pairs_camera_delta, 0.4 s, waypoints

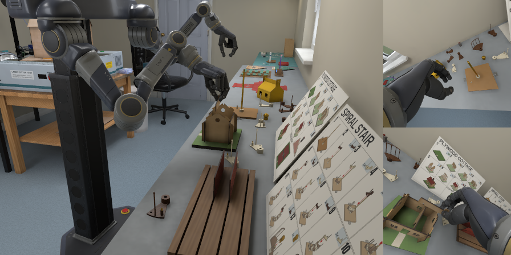R 96 -106 1024, 20 93 30, 94 -9 -33, 0, tips 17 40 123, 28 51 125, 5 53 124, -10 40 59, -20 38 54. L 175 -359 1426, 1 94 33, -100 4 -7, 18, tips 15 -30 125, 23 -63 125, 6 -63 125, -10 -40 66, -21 -39 60. Base. Camera 438, 0 -94 -35

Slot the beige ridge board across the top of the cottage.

R: position x=+10 y=-1 z=+57 rotation rx=+1.0 ry=-0.4 rz=+2.4 thumb thumb_x=+3 thumb_y=+31 thumb_z=-17 index index_x=-9 index_y=-15 index_z=-8 middle middle_x=+0 middle_y=-14 middle_z=-8 ring ring_x=+0 ring_y=+0 ring_z=+0 little little_x=+1 little_y=+0 little_z=+0 | L: position x=+0 y=+0 z=+0 grip=+1 thumb thumb_x=+0 thumb_y=+0 thumb_z=+0 index index_x=+0 index_y=+0 index_z=+0 middle middle_x=+0 middle_y=+0 middle_z=+0 ring ring_x=+0 ring_y=+0 ring_z=+0 little little_x=+0 little_y=+0 little_z=+0
